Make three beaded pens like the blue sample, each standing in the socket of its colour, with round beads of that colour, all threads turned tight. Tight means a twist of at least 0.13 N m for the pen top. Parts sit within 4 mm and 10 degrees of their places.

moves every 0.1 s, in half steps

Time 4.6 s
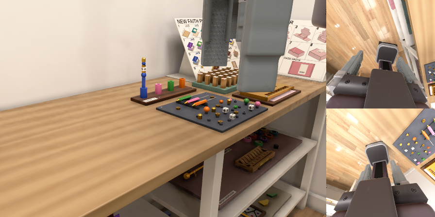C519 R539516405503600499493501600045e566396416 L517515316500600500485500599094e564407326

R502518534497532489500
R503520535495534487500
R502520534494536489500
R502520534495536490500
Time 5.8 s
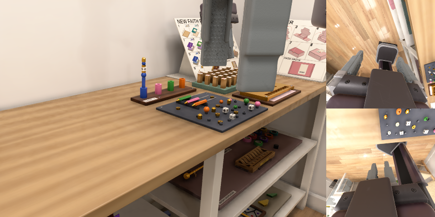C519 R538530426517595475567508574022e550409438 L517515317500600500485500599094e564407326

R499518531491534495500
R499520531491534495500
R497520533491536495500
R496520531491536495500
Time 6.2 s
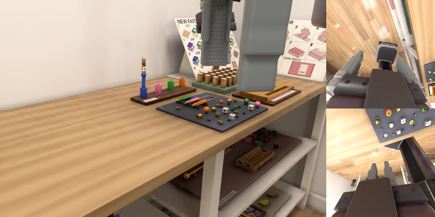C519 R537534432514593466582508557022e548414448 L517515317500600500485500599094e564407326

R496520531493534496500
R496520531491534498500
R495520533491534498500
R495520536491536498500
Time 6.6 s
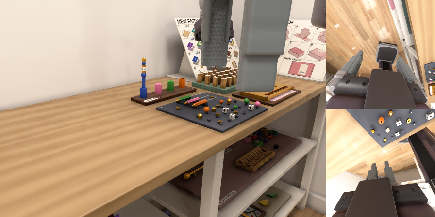C519 R536539441506589455595509529022e548420459 L517515317500600500485500599094e564407326

R495520536491536498500
R495520536489534498500
R495520536490534499500
R493522537490536499500
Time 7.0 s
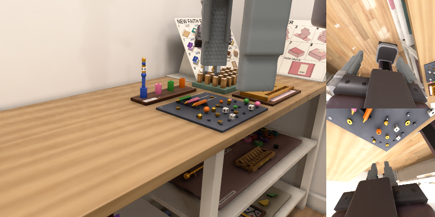C519 R534544449494585448600508502022e550427470 L517515317500600500485500599094e564407326

R493522537490536499500
R493522540490534499500
R492524541492534500500
R492524541490536502500
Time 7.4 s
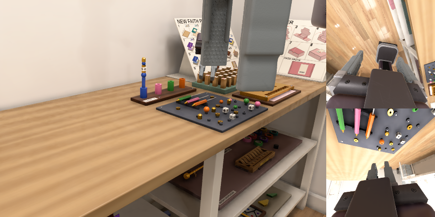C519 R532550458481581444597506475022e554435479 L517515317500600500485500599094e564407326

R492524544490536502500
R492524547490534502500
R492526547489536501500
R492526547489536501500
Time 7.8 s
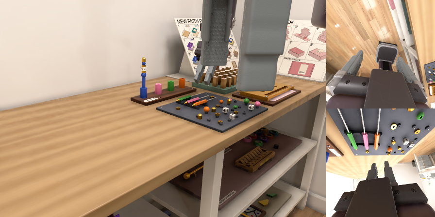C519 R530556468465576445587503450022e560444488 L517515317500600500485500599094e564407326

R492526547490534502500
R494524546492530503500
R496518534494522503500
R497510521496516502500
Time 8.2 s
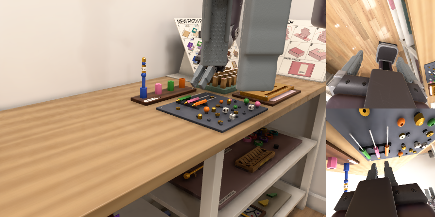C519 R528561477453571448574500433022e565452493 L517515317500600499485501599094e564407326

R499504510
hold
hold
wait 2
R503496497
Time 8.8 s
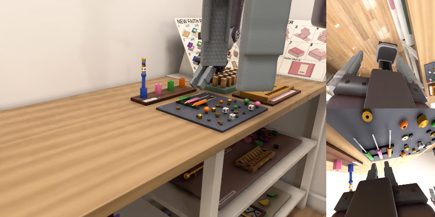C519 R528562479451571449571500430022e566453494 L517515317500600499485501599094e564407326

R504496496
hold
hold
hold
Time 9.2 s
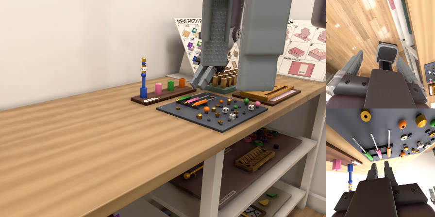C519 R528562478451571449571500430022e566453494 L517515317500600499485501599094e564407326

R497510494
R494524489500498500500
R492532488
R494532492501498501500
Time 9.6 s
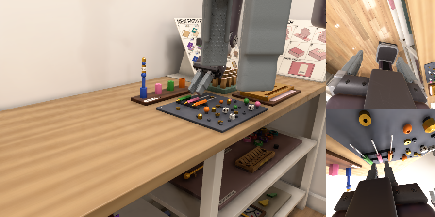C519 R526567477451571449572499431022e564458493 L517515317500600499485501599094e564407326

R500526494
R503522497
R501512499
hold
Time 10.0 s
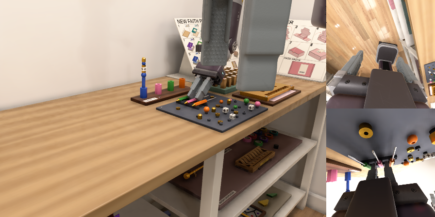C519 R526571476451571449572500431022e563463493 L517515317500600499485501599094e564407326

hold
hold
R501498499500500500486
hold
hold
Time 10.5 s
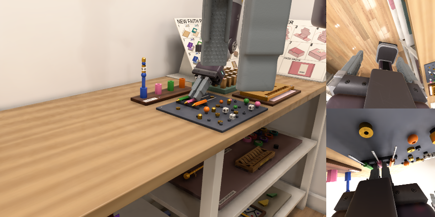C519 R526571476451571449572500431011e563463493 L517515317500600499485501599094e564407326

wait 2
R504496498500500500497
hold
R501498499
hold
R501488499
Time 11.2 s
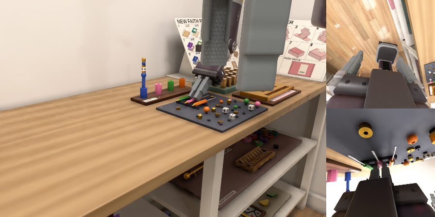C519 R526571476451571449572500431011e563463493 L517515317500600499485501599094e564407326

R501468499
R501450499
R501438499500496500500
R501446501503488497500
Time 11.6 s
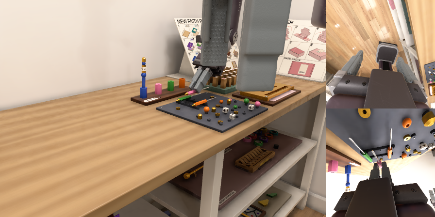C519 R526562476452571449573500432011e564454493 L517515317500600499485501599094e564407326

R500472503508476494500
R499492504512468492500
R497498506514466491500
R499498507515466489500
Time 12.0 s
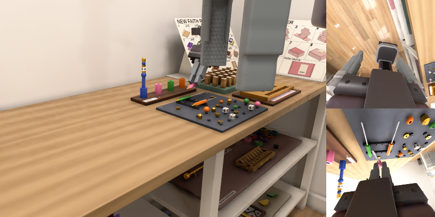C519 R525559478467578446586501448011e559449490 L517515317500600499485501599094e564408326

R499498507517466491500
R498498509515466492500
R499498507515466492500
R498496509517466494500
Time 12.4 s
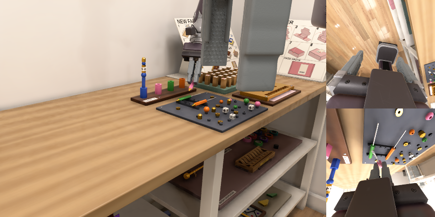C519 R525559480486585450596499472011e553447486 L517515317500600499485501599094e564407326

R496496510518466495500
R496498510520466496500
R496498510518466498500
R495496512520468499500
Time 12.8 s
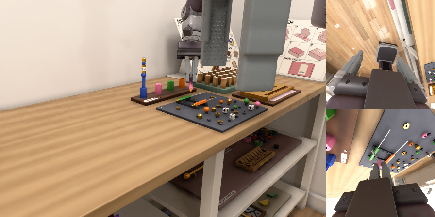C519 R523559482500592460600498497011e549445482 L517515317500600499485501599094e564407326

R496496513521468500500
R495496512520468502500
R494496513521468503500
R494496513521468503500
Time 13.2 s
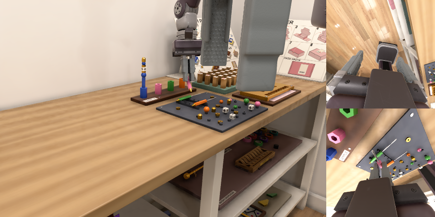C519 R522558485507597476598498521011e545442477 L517515317500600499485501599094e564407326

R492496512522468506500
R491496513522470509500
R488494513522470512500
R489494512520470513500
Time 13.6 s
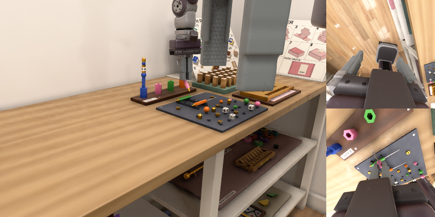C519 R520558488506599491591499540011e544439473 L517515317500600499485501599094e564407326

R486494512519472517500
R486494512518472519500
R486494512518472519500
R484492512519474520500
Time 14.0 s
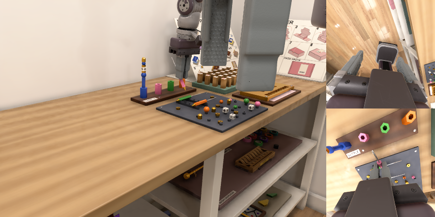C519 R516557491491599506579503562011e545436471 L517515317500600499485501599094e564407326

R484492512519474520500
R484492512521474519500e497494503 Le499504499
R486494512521474519500
R487492515524476519500
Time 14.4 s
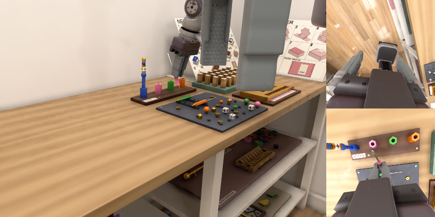C519 R512556494477596517566503575011e545435471 L517515317500600500485501599094e564407326

R485490513525476517500
R485492511525476517500
R485492511522474517500
R481490512518474519500
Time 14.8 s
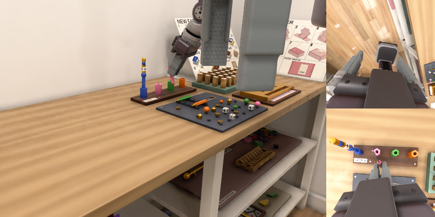C519 R508555497458586528549495587011e546437472 L517515317500600500485501599094e564408326

R479490511511472521500
R479490511505468521500
R478488510501468520500
R478488510499468518500
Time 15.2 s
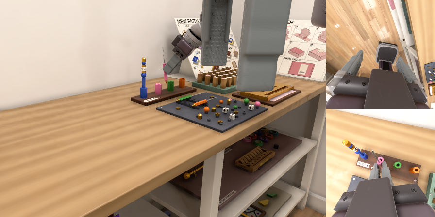C519 R503553500440578521529497596011e549440477 L517515317500600500485501599094e564408326

R479490508498468517500
R483492506498472514500
R490492505498480509500
R496494502499488504500
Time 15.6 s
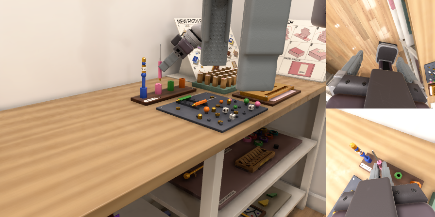C519 R499552501430572506509500600011e553443484 L517515317500600499485501599094e564408326

hold
hold
hold
R501508499500500503500
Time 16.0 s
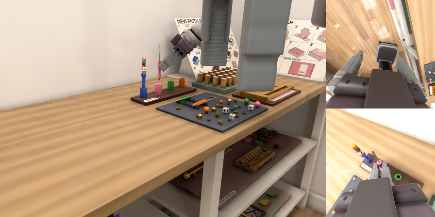C519 R498551501430571505507500600011e553444484 L517515317500600500485501599094e564408326

R500518500
R500520500500500503500
R501518499
R504516498
